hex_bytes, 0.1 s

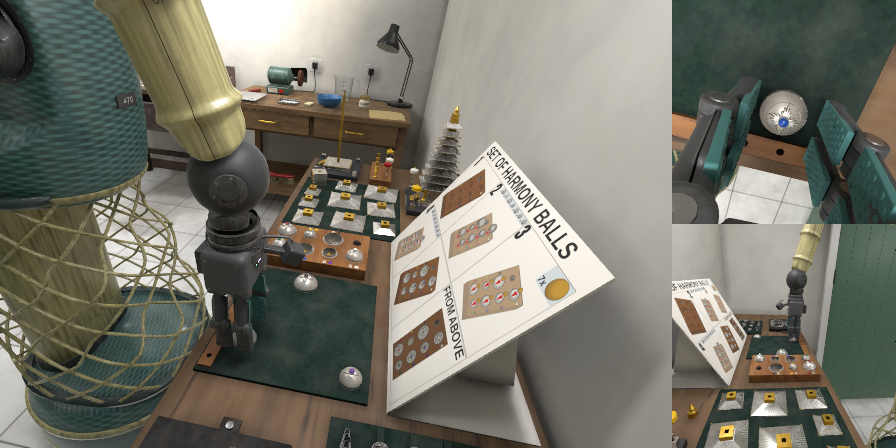R -104 384 340, 0 100 0, -16 0 -99, 45. Camera 429, 4 52 85, 100 -8 0

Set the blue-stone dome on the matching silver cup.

7FE80584C800800800993
